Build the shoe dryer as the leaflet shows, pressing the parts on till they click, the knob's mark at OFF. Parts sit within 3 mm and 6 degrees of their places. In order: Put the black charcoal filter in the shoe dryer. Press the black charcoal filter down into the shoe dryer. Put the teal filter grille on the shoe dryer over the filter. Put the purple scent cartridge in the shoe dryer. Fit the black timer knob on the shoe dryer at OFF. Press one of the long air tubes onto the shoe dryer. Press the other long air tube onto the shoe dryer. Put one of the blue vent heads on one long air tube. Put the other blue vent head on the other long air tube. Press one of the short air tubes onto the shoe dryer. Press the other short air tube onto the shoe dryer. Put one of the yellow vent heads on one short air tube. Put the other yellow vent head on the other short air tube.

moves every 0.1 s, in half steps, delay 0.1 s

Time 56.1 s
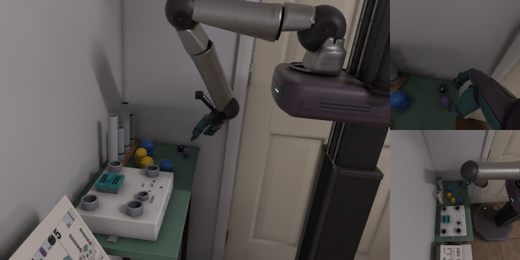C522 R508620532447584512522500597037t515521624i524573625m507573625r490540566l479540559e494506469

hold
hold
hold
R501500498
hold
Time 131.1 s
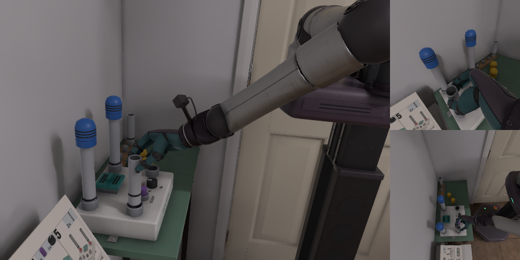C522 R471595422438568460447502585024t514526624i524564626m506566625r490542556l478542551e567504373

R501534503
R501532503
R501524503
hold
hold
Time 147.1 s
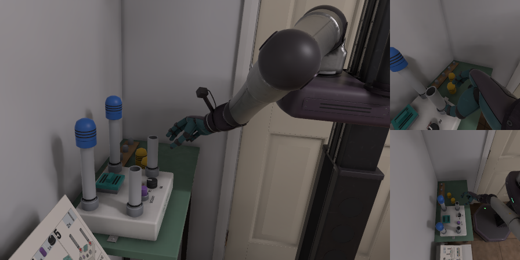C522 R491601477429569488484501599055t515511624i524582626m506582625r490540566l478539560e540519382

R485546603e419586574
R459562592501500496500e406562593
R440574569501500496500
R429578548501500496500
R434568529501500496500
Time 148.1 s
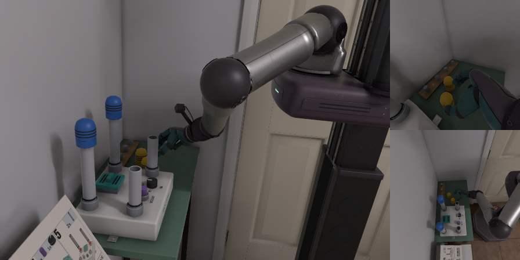C522 R477621497432572489483500599056t515511624i524582626m506582625r490540566l478539560e518536404

hold
hold
R492520499498500499500
R480542497e491514518
R472560496e483516530
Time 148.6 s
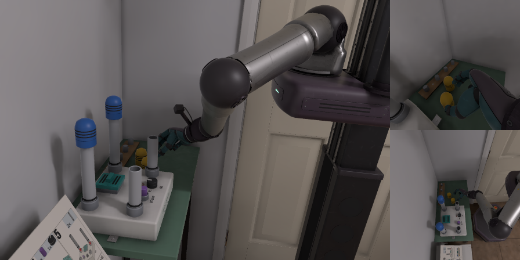C522 R476622497432573489483500599056t515511624i524582626m506582625r490540566l478539560e518536404

R467564496e478514537
R471558498e475510538
R475548497e483510530
R485530499
hold
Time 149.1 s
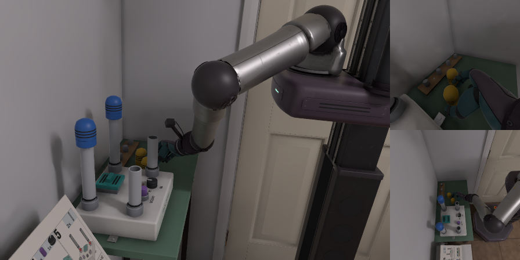C522 R470634496432573488483500599056t515511624i524582626m506582625r490540566l478539560e514538411

hold
hold
hold
Rt500506500i500495500m500495500
hold
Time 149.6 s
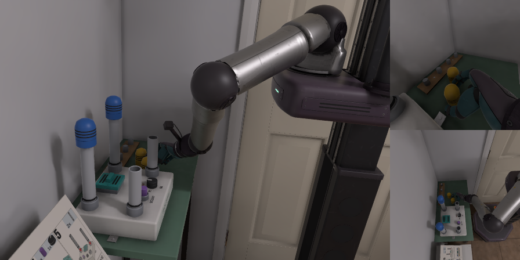C522 R470635496433573489483500599056t515511624i524582626m506582625r490540566l478539560e513539411

Rt500506500i500495500m500495500
Rt500504500i500495500m500495500
Rt500504500i500494500m500495500
Ri500494500m500495500
Rt500503500i500494500m500495500
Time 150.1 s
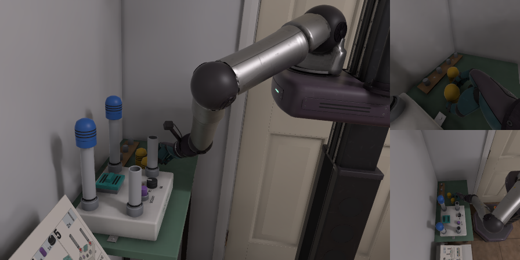C522 R469635496433573489483500599040t515519624i524574626m506574625r490540566l478539560e513539411

Rt500499500i500499500m500495500
Rt500504499i500497499m500499499
Rt501515497i499493498m500495498r500500498l501500498
Rt502525494i498488497m500492497r500500497
Rt502526494i498487497m500489497l501501497
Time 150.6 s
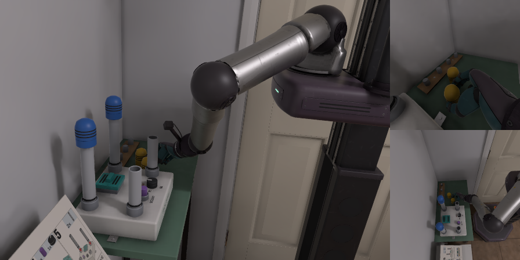C522 R469635496433573488483500599036t515520624i524571625m506571625r490540565l479539559e513539411

R502486501t502526494i498486497r500500497
R502462501m499488497r500500497l501500497
R502432501499498502500m499488496l500500498e487446489
R503404499499496502500r500500497l500500498e483424489
R503384497500492500500t502525493l500500498e482408491
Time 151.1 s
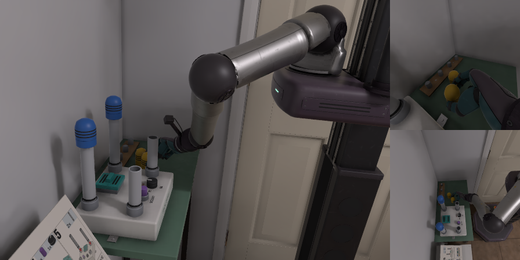C522 R470628496432573488483500599035t515521624i523571626m506571625r490540561l479540555e512535411

R501368496500490500500e484394492
R501360496500488500500r500501497l500501498e488384491
R504358495500488500500
R503356493499488502500e500374500
R503356493497488501500r500501499l500501498e507370503
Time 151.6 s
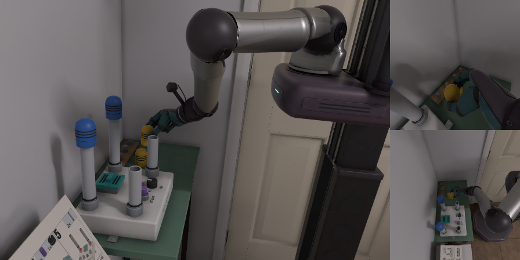C522 R469602494434573484476500597035t515521624i523571626m506571625r490541557l478541552e510514409

R503360482497488501500
R504368461500486500500
R506392432500484500500r499502499e566382461
R505424400500484500500e589410439
R505456378499486502500e601440423
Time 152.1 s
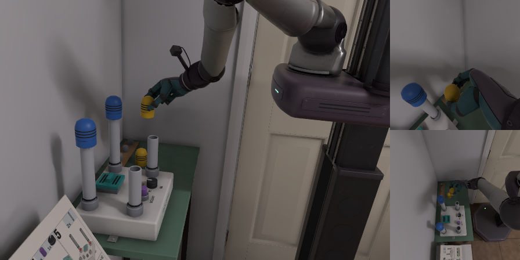C522 R470576486435573477467500594035t515521624i523571626m506571625r490543556l478542551e515487406

R505480365499486502500e610462417
R505492361499488502500e618476418
R505496361500488500500e625484423
R506498359498488499500e628488430
R506498359498488499500
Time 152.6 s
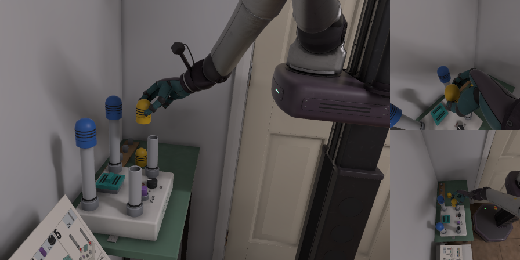C522 R471572459437573472459500591035t515521624i523571626m506571625r489543556l478542551e537478391

R504498358497488501500
R504500358500486500500
R505514367500486500500
R504542386500488500500e586556459
R504562416500490500500
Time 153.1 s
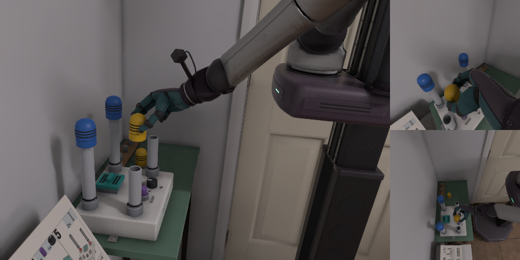C522 R472573431440573466451500587035t515521624i523571626m506571625r489543556l478542551e562478381

R502572449
R503558475
R503536493
hold
hold
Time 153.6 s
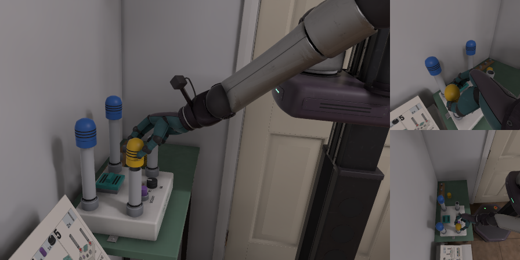C522 R472584422441572464448500585035t515521624i523571626m506571625r489543556l478542551e569491375

hold
R501500503
hold
R501502503501500498500
R499504502501500496500
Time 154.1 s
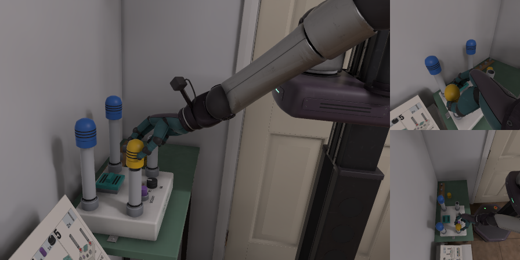C522 R472585422441573464448500585035t515521624i523571626m506571625r489543556l478542551e569491375

R500508500
R500514500
R501518503
R501522503
R501524503
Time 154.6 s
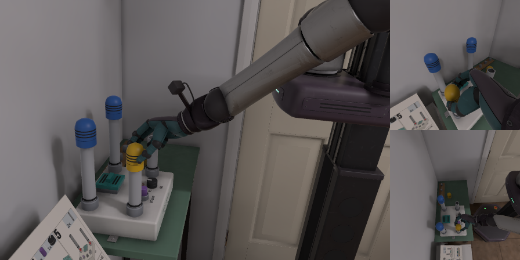C522 R472587422443574464448500585035t515521624i523571626m506571625r489543556l478542551e567492375

R501524503
hold
R504512501
hold
Rt500525493
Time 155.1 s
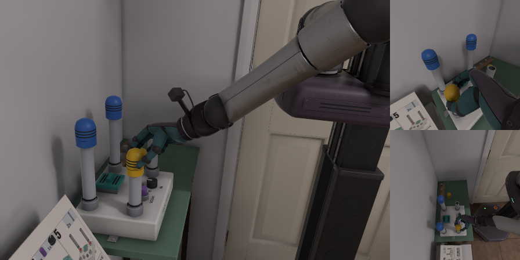C522 R472591422442574465448500585035t516521624i524571626m506571625r489543556l478542551e567496374

R502502501
hold
R500506500t502536487i498480494m500483494
R501512503t503543482i498476492m500480492
R501520503t503545480i497474491m500478491
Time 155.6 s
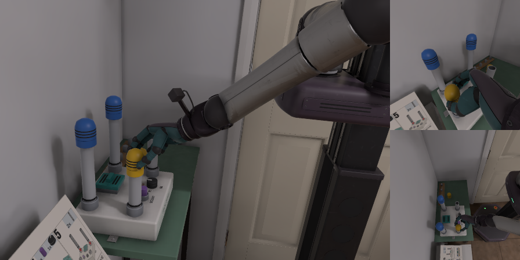C522 R472591422442574465448500585034t516521624i524571626m506571625r489543556l478542551e567497374

R501524503
R499530502
R499532502e504536495
R502530501t504545480
R500528500
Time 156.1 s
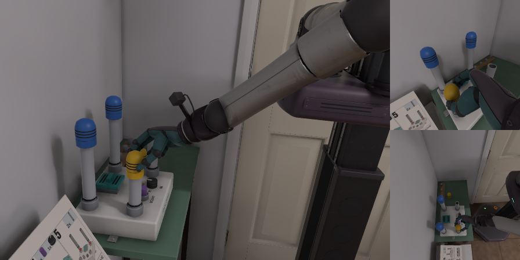C522 R472593422441573464448500585033t517522624i525571625m508570624r489543556l478542551e567500374

hold
hold
Rt501535488i497481495m498483495
Rt500513498i499493499m499494499
Rt500499500i500501500m500501500
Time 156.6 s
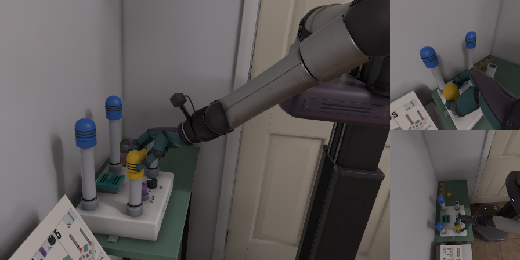C522 R472593422441572464448500585034t519521624i526571625m508570624r489543556l478542551e568501374

Rt499497500i499503500m500503500
Rt497495500i499505500m500505500
Rt496491500i499509500m500511501r500498504l501499504
Rt496493500i499507500m499511501r500499503l500499503
Rt497497500i499504500m499504501r500498507l501498506
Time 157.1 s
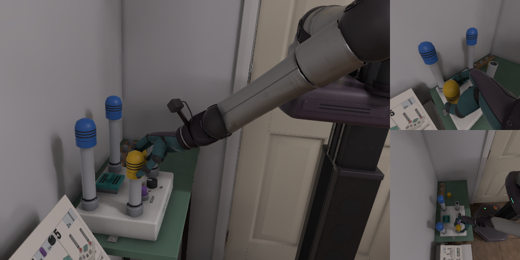C522 R472597422443574465448500585049t518514624i525578626m508579625r490542558l478541552e567503374

Rt498501500i499500500r500499504l500499503
Rm499497500r500500504
Rr500500502l500500502
Rr500500502
Rr500500502
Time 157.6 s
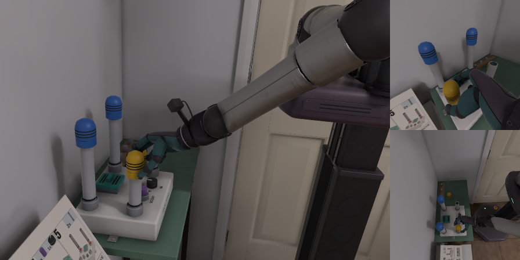C522 R472597422443574464448500585051t515513624i524580626m506580625r490541563l478539557e567503374

Rr500500502l501500502
hold
Rr500499501
Re488490504
R501500503e481484506
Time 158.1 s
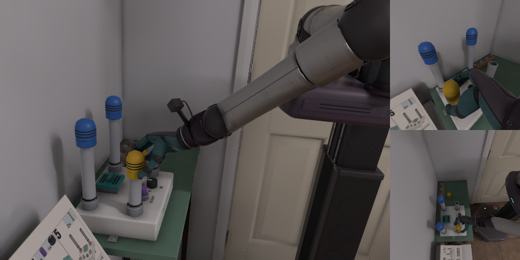C522 R472597422443574464448500585051t515513624i524580626m506580625r490541566l479539559e567503374

R506490507t500498500i500503500m500503500e476462508
R520470514e485450511
R536450524e500434511
R549440533
R561442548500502500500t500499500
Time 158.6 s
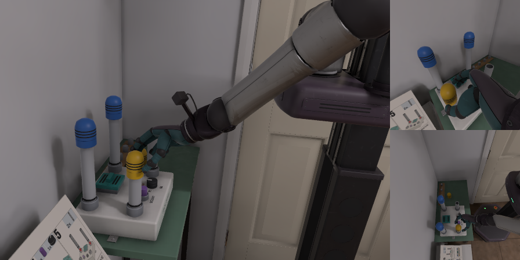C522 R475592424443574465448500585056t515512624i524583626m506583625r490540566l479539559e564495375

R570450571500504500500
R564462597499506502500e474476512
R543476620499508502500e427498518
R518488635499510502500e386522530
R500496643500510500500e361534542
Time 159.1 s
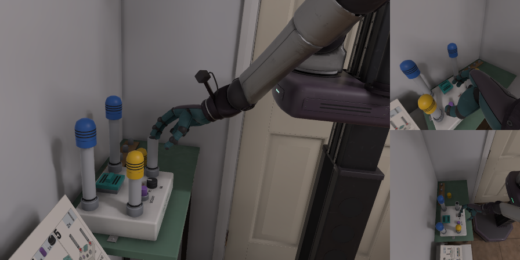C522 R486583441441573467451500587056t515511624i524583626m506583625r490540566l479539559e561487378

R492498647500510500500e351544557
R492498648500510500500e352552571
R492500648499510502500e353554584
R490502648499508502500e360556595
R489510645499508502500e372564604
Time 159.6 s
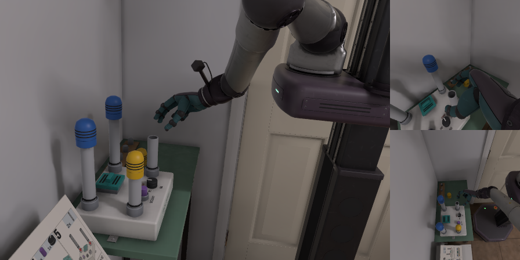C522 R483583470438573471457500590056t515511624i524583626m506583625r490540566l479539559e531495389

R484524641499510502500e388570606
R481546632499510502500
R474572616499510502500e425590598
R471594600500510500500e444592588
R468608586500510500500e463600576
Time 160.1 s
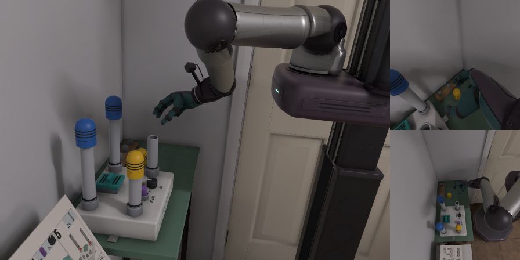C522 R478591496436572474463500593056t515511624i524583626m506583625r490540566l479539559e508509410

R467616577500510500500e473596571
R465618570499510502500e481592568
R468610563499510502500e488580562
R474592552e494566551
R482566538500506500500
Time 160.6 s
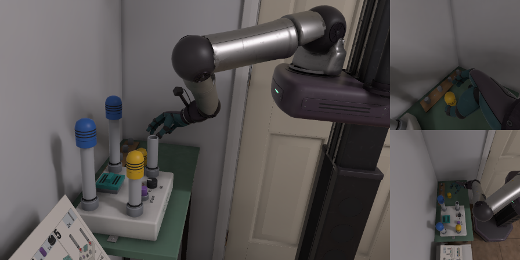C522 R471614511434572478468500595056t515511624i524583626m506583625r490540566l479539559e502528425

R492538522
hold
hold
hold
hold
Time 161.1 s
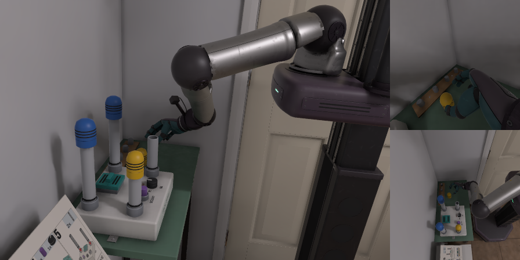C522 R469621515434572479470500595056t515511624i524583626m506583625r490540566l479539559e502535430

R489520496502502501500
R479540492
R470558489e511532500
R467564490e512538502
R471558491e511536504
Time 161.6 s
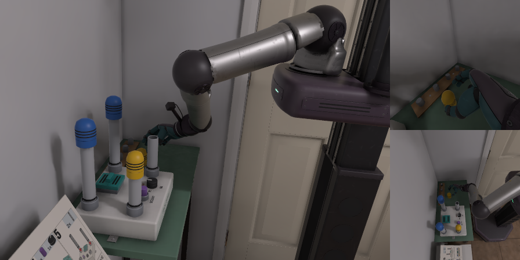C522 R465627514433572480471499596056t515511624i524583626m506583625r490540566l479539559e503537430

R477548493e509528505
R486530497e505516504
Re504510501
hold
hold
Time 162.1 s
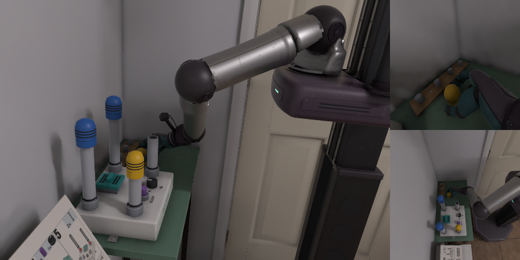C522 R461635512433572480471499596056t515511624i524583626m506583625r490540566l479539559e504542431

hold
Rt500505500i500495500m500495500
hold
Rt500505500m500495500
Rt500504500i500495500m500495500
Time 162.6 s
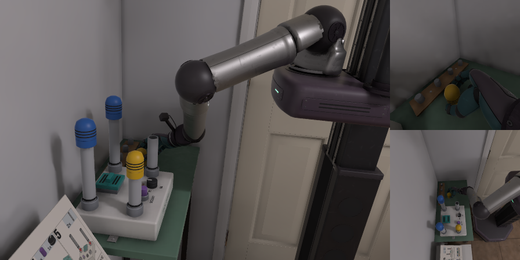C522 R461635512433572480471499596048t515515624i524579626m506579625r490540566l479539559e504543431

Rt500504500i500494500m500495500
Rt500504500i500494500m500495500
Rt500504500i500494500m500495500
Rt499500500i500494500m500495500
Rt500501500i500498500m500499500
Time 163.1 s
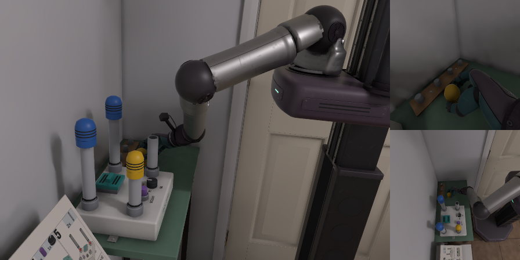C522 R461635512433572480471499596038t515518625i524572626m506572626r490540566l479539559e504543431

Rt501511498i499495498m500496498r500500499l500500499
Rt502523495i499492497m500493497r500500497l500500497
Rt502528493i498488497m500489496l501500497
R502486501t502526493r500500497
R502464501t502526493i498486497m499488496r500500497l501501498
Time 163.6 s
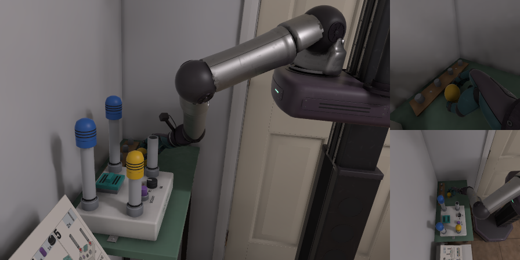C522 R461635512433572480471499596035t515521624i524571625m507571625r490540563l479539557e504543431

R502434501l501500498e486450486
R503408499r500500497l500500498e484430481
R503388497r500501497l500500498e483414477
R503374497e484402479
R503366497498500499500r500501497l500501498e487388478
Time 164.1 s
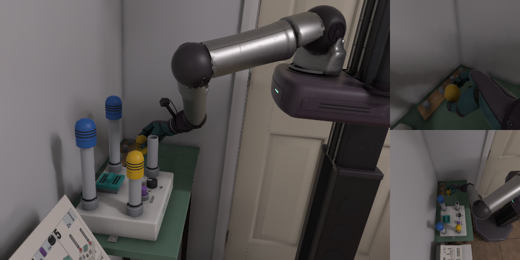C522 R461619512433572480471499596035t515521624i523571625m506571625r490541559l479540554e502533428

R503362497e492384482
R505360493
R507362488r500501499l500501499e508378479
R514370469e523380462
R524388443e541392441
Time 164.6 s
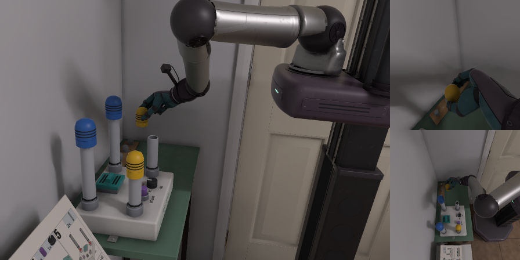C522 R462592510434572480471500596035t515521624i523571625m506571625r490542557l478541552e501509424

R534418414r500501499e559412417
R541450391e574436398
R545474378e589458388
R548490373e600472386
R547500374e610484389
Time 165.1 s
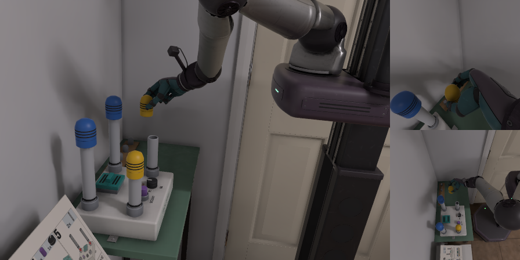C522 R469579491434572480471500596035t515521624i523571625m506571625r490543556l478542551e513492408

R545506380e614490400
R536520403497500501500e597510419
R526536437
R516540470
hold
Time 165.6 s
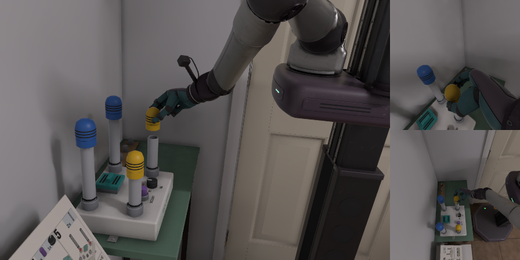C522 R476582471433572480471500596035t515521624i523571625m506571625r490543556l478542551e532492389

R503514499
hold
hold
hold
R502500501503500499500
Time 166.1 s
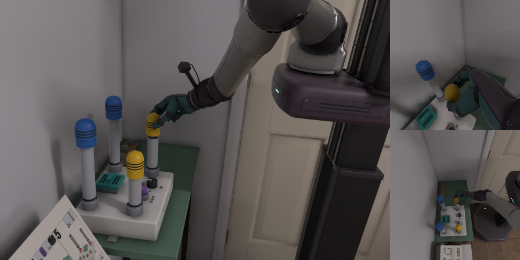C522 R476585470433572479471501596035t515521624i523571625m506571625r490543556l478542551e533496387

R503504499
R503508499503500499500
R503512499503500499500
R502518501
R502522501
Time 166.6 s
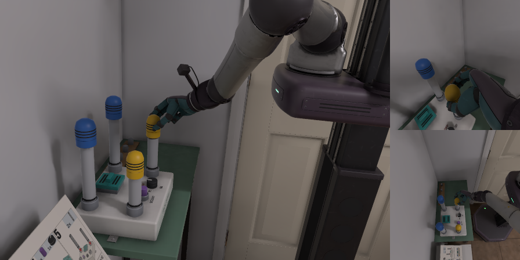C522 R476586470434573481471499596035t515521624i523571625m506571625r490543556l478542551e534497387

R501524503
R501524503
hold
R504512501
hold
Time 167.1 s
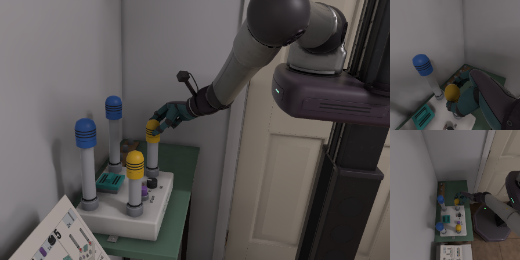C522 R476590470434573481471499596035t515521624i523571626m506571625r490543556l478542551e534502386

hold
hold
R502508501t503537487i498480494m500482494
R502516501t504543482i498476492m500479492e504520495
R502522501t504545481i497475492m499478492e503528497
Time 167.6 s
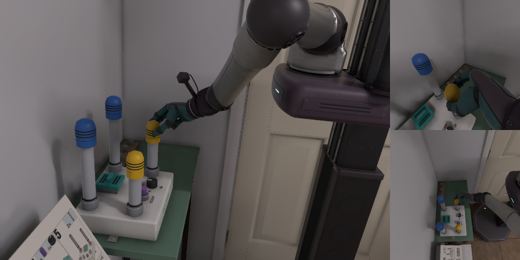C522 R476591470434572481472499596034t516521624i524571625m506571625r490543556l478542551e534502386

R502526501e503532497
R500530500
R500528500
R500530500t503545481m499478491
R500528500
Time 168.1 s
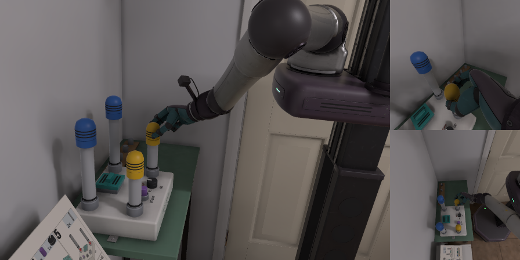C522 R477593470433571481471498596034t518521624i524570625m506570625r490543556l478542551e534506385

hold
hold
Rt500524494i498487497m500489497
Rt499500500i500499500m501500500
Rt499498500i500502500m500502500
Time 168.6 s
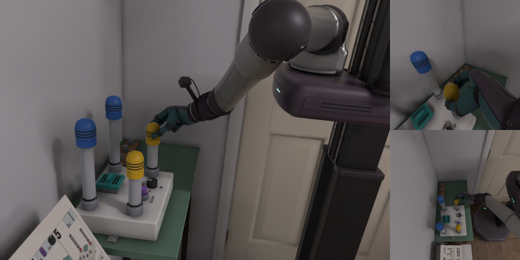C522 R477594470433572481471498596034t521521624i524571626m506570624r490543556l478542551e535508385

Rt497496500i500504500m500504500
Rt496491500i499509500m500510501r500499502l500499501
Rt496492500m500511501r500497503l500498504
Rt496496500i499505500m500507501r500498506l500499503
Rt498501500m500501500r500499504l501499506
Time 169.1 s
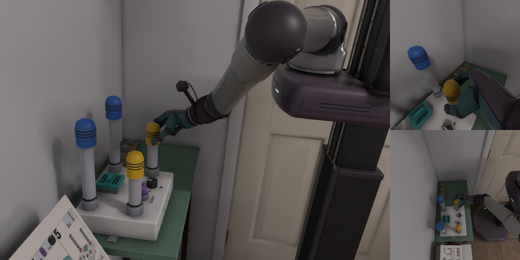C522 R476597470434573481471499596053t517512624i524580626m506581625r490541558l478540553e534509386

Rt499502500r500500503
Rr500500502l501499504
Rt499501500r500500502l500500502
Rr500500502
Rr500500502l500500501
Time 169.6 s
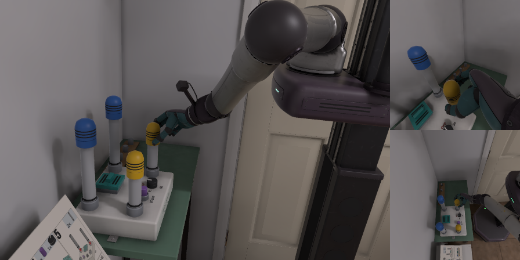C522 R476597470434573481471499596052t515513624i523580626m506580625r490540563l479539559e534509386

Rr500500502
R506496502t500497500i500502500m500502500
R519484507
R534470511i500502500
R548458516
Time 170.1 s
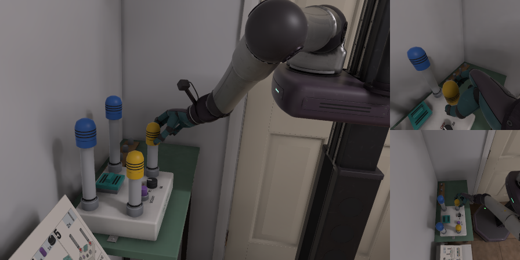C522 R478595471434573481471499596055t515511624i523582626m506582625r490540566l478539560e534508386

R554448520t500494500i500506500m500506500e506472500
R553440528t500483500i500517500m500517500
R549432535
R543424546e470450529
R535420554497500501500e457446540
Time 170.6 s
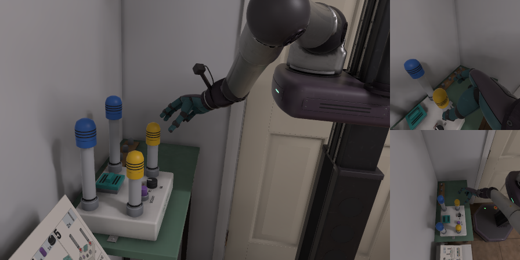C522 R487584475434573481471499596087t515496625i524598626m506597625r490540566l478539560e534501386

R528428551e457448542
R523442543e465458536
R516464527498500499500e479474522
R510480514
hold
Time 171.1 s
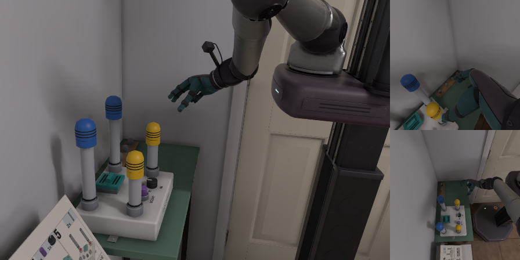C522 R492572484434573480471500596090t515494624i524599626m506599625r490540566l478539560e526492393

hold
hold
hold
hold
hold
